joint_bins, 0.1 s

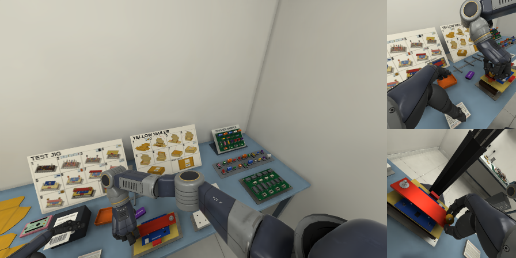R joints -26 72 -74 26 94 -107 -135, 408 111 100, -1 1 -100, -99 -13 1, 24, tips 15 27 125, 24 66 126, 6 66 126, -10 40 66, -22 39 60. L joints 100 38 -77 95 89 -77 -27, 412 303 147, 0 -56 -83, -94 29 -19, 96, tips 15 12 123, 21 -106 124, 4 -106 125, -13 -107 122, -28 -104 102. Torso joints 651. Base. Camera 118 -29 715, 80 -30 -53, -35 -94 0

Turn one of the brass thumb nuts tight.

128 128 128 128 128 128 128 19 128 124 128 128 131 128 128 126 128 128 128 128 128 128 128 128 128 128 128 128 128 128 255 128 128 128 128 128 128 128 128 128 128 128 128 128 128 128 128 128 128 128
